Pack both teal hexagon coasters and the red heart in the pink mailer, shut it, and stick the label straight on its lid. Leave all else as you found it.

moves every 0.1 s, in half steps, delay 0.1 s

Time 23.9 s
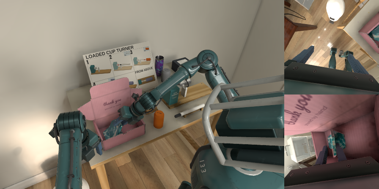C540 R471672397435576504571559538032e568601425 L454649331499600500557500582110e474608261

R500500500500500500540
R500500500500500500534
hold
hold
hold
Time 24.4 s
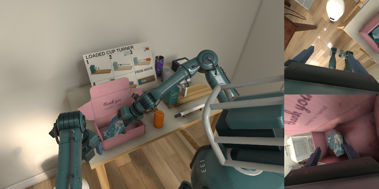C540 R471672397435576504571559538077e568601425 L454649331499600500557500582110e474608261

hold
hold
R502502501501500498500
R502508501
R504518502503500495500
R507528503504500491500e488518507
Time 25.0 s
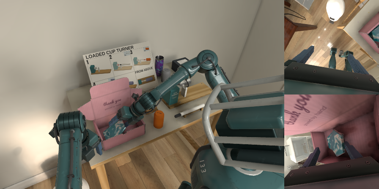C540 R471673397436576504572558538080e568601425 L454649331499600500557500582110e474608261

R513530506509500486500e489522510
R521526512511500481500
R523520513510500478500
R519512511509500482500
R513508506505500489500
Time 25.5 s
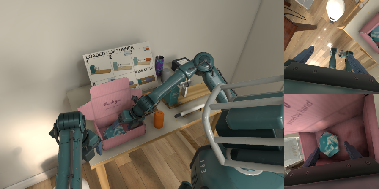C540 R475680399447584510579544543080e565604426 L454649331499600500557500582110e474608261

hold
R502500501
hold
hold
R500482500501502498495
R501462498
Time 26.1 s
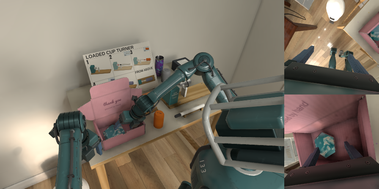C540 R477681400452587512581539543080e565604425 L454649331499600500557500582110e474608261

R501434494
R505416494
R525414481
R549426463
R572440448499500502500e555454487
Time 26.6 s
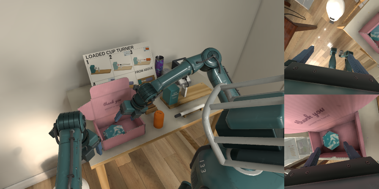C540 R481661396452587513581539543075e571598424 L454649331499600500557500582110e474608261

R587450439
R593454436
R594456434
R594456434
R588458438
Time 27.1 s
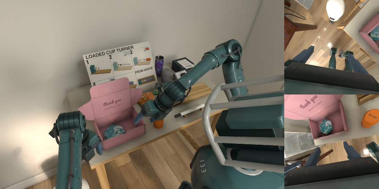C540 R505648380451586513581540543075e587587420 L454649331499600500557500582110e474608261

R568466451e530492497
R547478467e514500502
R523490484
R507498495
hold
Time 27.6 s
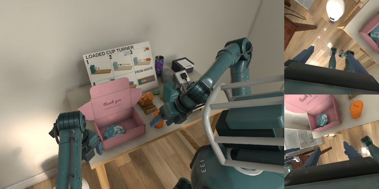C540 R519641370451586513581539543075e595584418 L454648331499600500557500582110e474608261

hold
B503500500
B512501500
B526503500
B540504500
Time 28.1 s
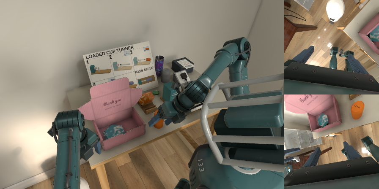C540 R516641372451586513581539543075e593584419 L451648333499600501557500582110e472608262

B551505500
B558506500
B560506500
B559506500
B555505500
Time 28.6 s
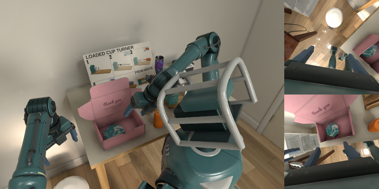C540 R490641386452587513581539543075e569584433 L425649347499600500557500582110e448608275

B548505500
B537504500
B524502500
R504498497 B510501500
hold
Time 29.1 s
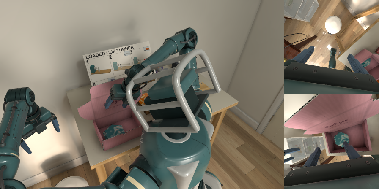C540 R471642397452587513581539543075e549584444 L407649358499600500557500582110e428608286

hold
hold
hold
hold
hold
R509486513501500503500e509512518
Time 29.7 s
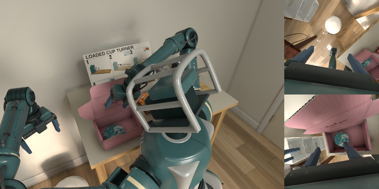C540 R472641396452586513581539543075e548584444 L407649357499600500557500582110e427608286

R519468529500502504500e523524535
R533446551501504507500e550532544
R542428569502504510500e562544552
R548420576502506510500e566548547
R542426578501506507500
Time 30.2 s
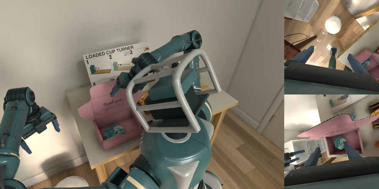C540 R478630406447583515580543542075e558592454 L407649357499600500557500582110e427608286

R524442576500502500500
R500466573496498489500
R468496571492492474500
R444522566489488464500
R430546553489484459500e421496498
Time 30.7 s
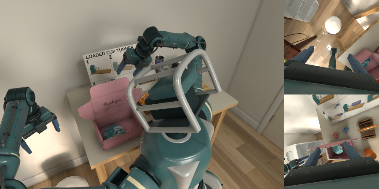C540 R482618426452587511582540542075e563600461 L407648357499600500557500582110e427608286

R427566536489480459500e412496493
R432580516491478463500
R440594500493476468500
R447602486495476473500
R450606478495474473500
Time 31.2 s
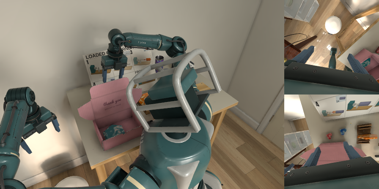C540 R463636434486599496582514555075e539602460 L407649357499600500557500582110e427607286

R451606477494472475500
R455602478493474477500
R466580484493482481500
R477552489494488488500
R487524494498494495500
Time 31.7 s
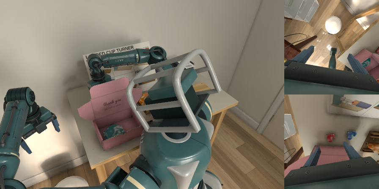C540 R451663429511599489569501572075e517614457 L407649357499600500557500582110e427607286

R496508498
hold
R500500500499500502500
R500502500
R503514499
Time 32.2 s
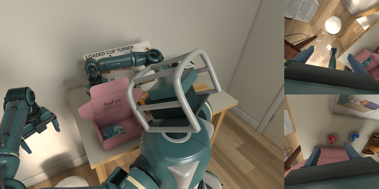C540 R449666428513598488567500574075e514616456 L407649357499600500557500582110e427607286

R508532497
R512560494e506516512
R515580492e505522513
R515576492500498500500
R512560494
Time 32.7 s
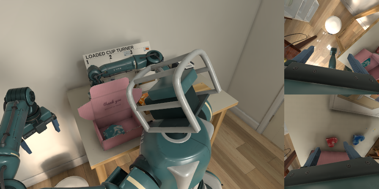C540 R452678427513598488567500574075e515619458 L407649357499600500557500582110e427608286

R506540496
R504524497
R501510498
hold
hold
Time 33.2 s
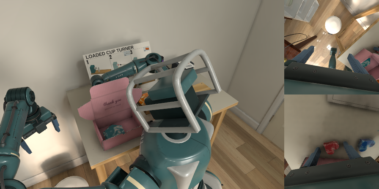C540 R453688426513598488566500575075e515623460 L407648357499600500557500582110e427608286

R500500500500500500460
R500500500500500500460
R500500500500500500460
R500500500500500500460
R500500500500500500460
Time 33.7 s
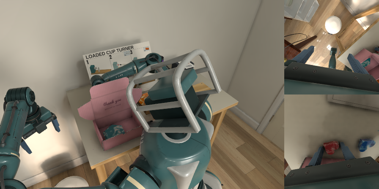C540 R453688426513598488566500575051e515623460 L407649357499600500557500582110e427608286

R500500500500500500490
R500496500500500500490
R497484501500500500490
R494466504
R488442506502494501500
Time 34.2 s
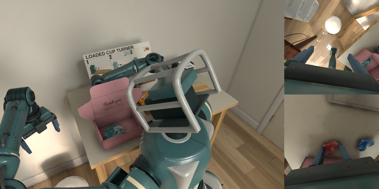C540 R453687426513598488566500575043e515623460 L407649357499600500557500582110e427608286

R483424507501486503500
R477422507503468508500
R469424505506450512500
R465426503508442511500
R463428504509440509500
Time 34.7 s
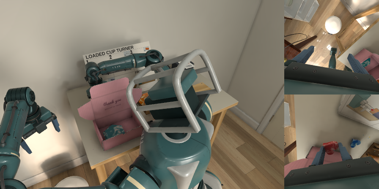C540 R448668428509599493547501588043e514616456 L407649357499600500557500582110e427608286

R463428504509438509500
R465426503511436510500
R467426500513436506500
R470424497513434504500
R475426492514436502500
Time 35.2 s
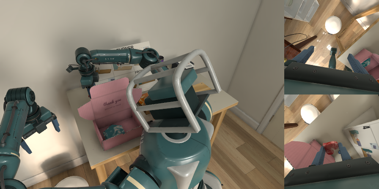C540 R438648428501600506490494599043e508610446 L407648357499600500557500582110e427608287

R481424489516436503500
R489424481518438500500e497462454
R494424475519438498500e505452449
R501424470518438495500e509454449
R505424467518438495500e511458450
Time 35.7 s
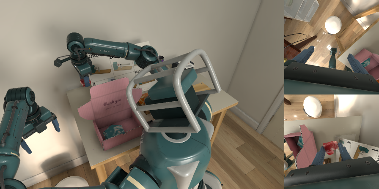C540 R434627424492598519436480575043e505600434 L407648357499600500557500582110e427607287

R507424466520440494500e510460447
R507426466521444492500e506468445
R504442473517456493500
R502462483512470494500
R501482494505484498500
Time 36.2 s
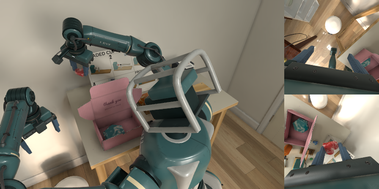C540 R435608416484594530407476528043e507591420 L407648357499600500557500582110e427608286

hold
hold
R500500500
B499500499
B497503494
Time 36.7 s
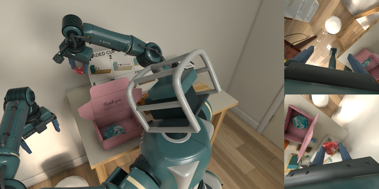C540 R436606415483593531405476521043e508590418 L407649357499600500557500582110e427608286

B492509485
B487516474
B482522464
B478527456
B475531449
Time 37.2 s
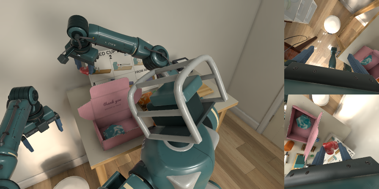C540 R443606413486593533408476530043e514590412 L409649359499600500564500577110e424608286

B473534443
B472536440
B471537440
B472536441
B473534444
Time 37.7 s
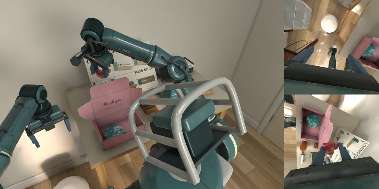C540 R460606407493593535416476549043e529590391 L416649361499600501579500561110e414608287

B476530450
B479525457
B483520465
B488515475
B493509486
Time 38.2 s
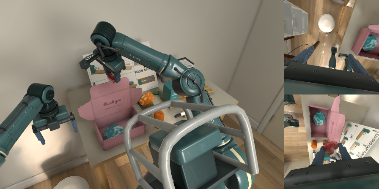C540 R472606400499593536426476562043e538590372 L421648362499600501588500547110e407608290

hold
hold
hold
hold
hold
R498518499499494497500
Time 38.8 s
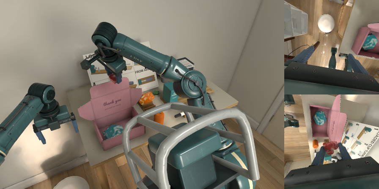C540 R473606400500593536427476563043e538590369 L421649362499600501589500546110e405608290

R495540497496486494500e516500512
R493570497493476492500e522506524
R490592493490468489500e521520539
R487608494488464488500e513532546
R486610493488464488500
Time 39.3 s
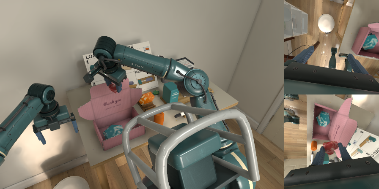C540 R472620399500595532416483551043e542592374 L421649362499600501589500546110e405608290

R486612491488462488500
R486614491489460490500
R488612492488460492500
R491604491488462492500
R492578494492472494500
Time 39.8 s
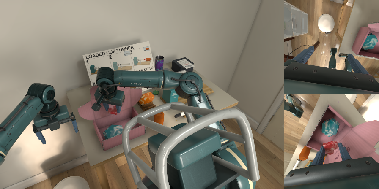C540 R468651397500598522402496518043e543604386 L421649362499600501589500546110e405608290

R493550497495482496500
R497524496
hold
hold
hold
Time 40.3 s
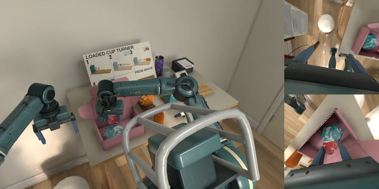C540 R467663395501598517400500503043e541611390 L421648362499600501589500546110e405608290

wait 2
R499512502
R501530503
R503554504e500516509
R502570505e499522511
R500570504
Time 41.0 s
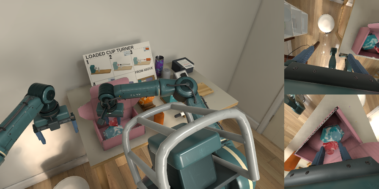C540 R467669396501598517400500504043e542613391 L421649362499600501589500546110e405608290

R501560503
R502540501
R500522500
R500508500
hold
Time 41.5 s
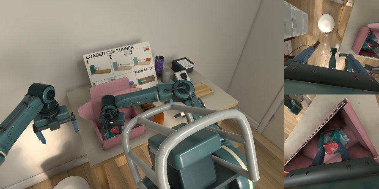C540 R467683397501598517400500504043e541618393 L421648362499600501589500546110e405608290

hold
R500498500500500500514 L503496508501510498460
L505492518502522496460
L509488531503538495460
L511482541505552494460
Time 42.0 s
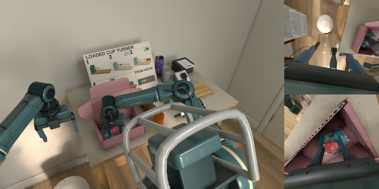C540 R467683397501598517400500504055e541618393 L422648364501600501592499538100e406608292

L514480549508560493460e512498539
R500498500 L514480549510562494460e514498540
R500484500 L514478549510562494462e514502540
R500462500 L514480549510560494500e515506543
R501436503500502500500 L514480549512560494500e517504544
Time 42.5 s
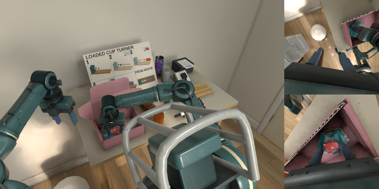C540 R467682397501598517400500504057e541618393 L425642376509599505599492485055e409608303

R507420503499504502500 L513480546513560495500e518506542
R528416511497516507500 L515478547515560496500e521506543
R551422522494528513500 L514478549515560496500e525506545
R570426534490540517500 L514478549515560496500e529504545
R582428537487546518500 L513480546517556497500e530504543
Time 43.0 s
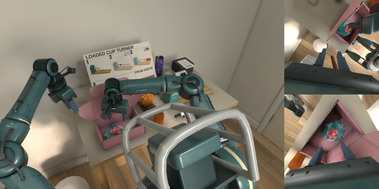C540 R473662399497599515401495515057e550609392 L429636389517598509574493433035e415610315

R587430537484550519500 L512486535514542498500e525502532
R586430539482550518500 L508490521509528500500e516502521
R576432550481550516500 L502496510504514500500e508500511
R559438562480550515500 L500498504
R536448577475550510500
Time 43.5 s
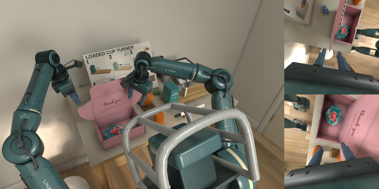C540 R495642411484599505421485559057e575605394 L431633397523597511547499412035e421610323

R516458587472548507500 L500500500500500500500
R497476581474542503500
R488492567478532500500
R489500537487516500500
R495502511
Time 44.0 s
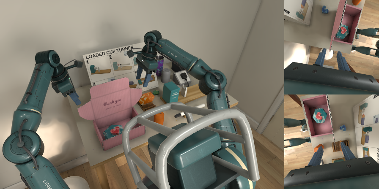C540 R499632431477597489452499588057e567608395 L431633398523597512546500411035e421610323

R500500500501500498500
R500500500
hold
hold
hold
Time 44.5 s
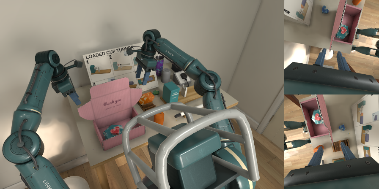C540 R498633433478597487454501589057e564608395 L431633398523597512546500411035e421610323

R492526494500500500478 L505524507
R485550486500498500500 L512548512500498500500
R482564487e521516512 L514562513
R485562490 L514560509
R490548493 L510548503
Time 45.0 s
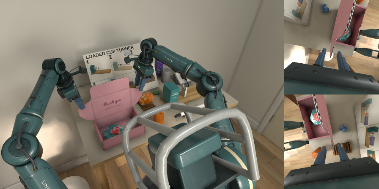C540 R495643430478597487453501588035e567611397 L434643400523597512547500412035e418614323

R493534497 L508532502
R496516498 L504514502
hold
L500500500
hold
R500500500500500500465 L500500500500500500465
hold
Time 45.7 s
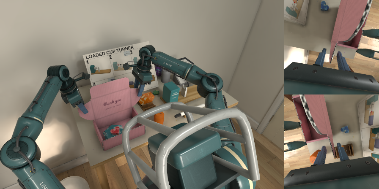C540 R494649430478597487453501588035e569614399 L435649400523597512547500412035e416617323

hold
hold
hold
hold
R500500500500502500500 L500500500500498500500
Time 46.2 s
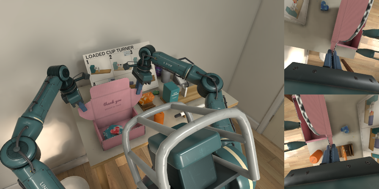C540 R494649430478597487453501588003e569614399 L435649400523597512547500412003e416617323

R500498496502512501500 L502500496500488500500
R501498494502522501500 L505500494500476500500
R502498492502530501500 L506500492500466500500
R503498488501536503500 L509500491500462500500e492484476
R502498486501542503500 L511500490500458500500
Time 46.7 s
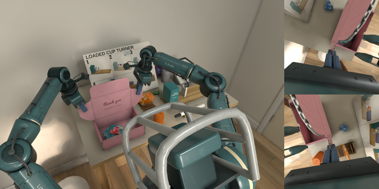C540 R494649428476597491467500594002e572613398 L436649399520597516561500421002e414616319

R501498485501546503500 L512500488500454500500
R499498484501550503500e522476486 L514502489498452499500
R500498482501552503500e519472484 L516500490498450499500
R497498483503554504500e512474484 L518500491500446500500
R495498482503556504500e506474483 L519502493500444500500
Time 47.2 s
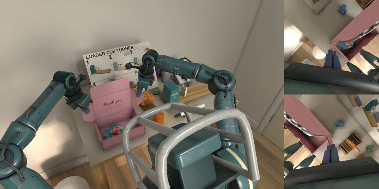C540 R495649424474597503510500600002e578608395 L439649397511596525589501454002e412612313

R493498483501556503500 L518502495498444499500
R491496482501558503500 L520500496498442499500
R488498483503558504500 L521502499498442499500e524470505
R488498483505558504500 L521502499500442500500e530468508
R488498483508556506500 L521504497504442502500e528470507
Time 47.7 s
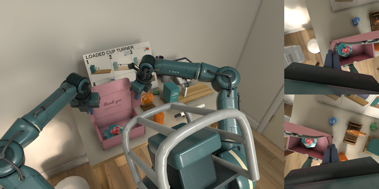C540 R494649420479596516560500580002e578601391 L444649396497596529600501506002e416605312

R489500481511556510500 L522506495510444503500e525472503
R490504480515554514500 L523508493516448503500e526470497
R493508477522546519500 L524512492522454506500
R502512477530524521500 L519516483529474514500
R509516476539502521500 L514522476534496521500
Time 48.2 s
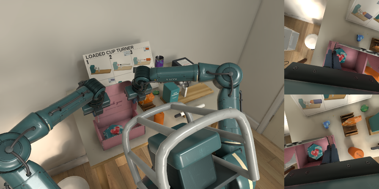C540 R491651414482591536591501541002e575592383 L449650394479591536584498554002e422597311

R512520475540492519500e536494490 L510526474533508523500
R510520478537492515500e528514511 L509526476529508523500
R508520484532492513500e515512511 L509526482525506521500
R504516487525494512500 L507524486521506517500
R501506489516496508500 L503516493511504510500
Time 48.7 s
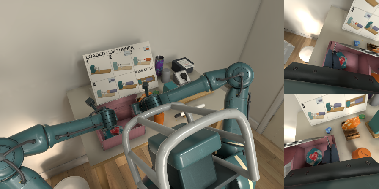C540 R495657409468570564590502543002e582591381 L452656388465569563586496551002e423593303

L503508499502500505500
hold
hold
L502504501496502503530
hold
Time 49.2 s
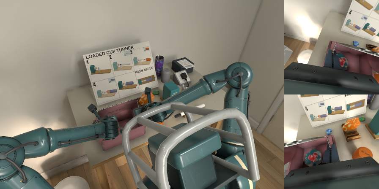C540 R495658408465565568590502544002e581590381 L453657387463564567586496551002e423592304

hold
L499500502499500502500
R499500502
hold
L500498500
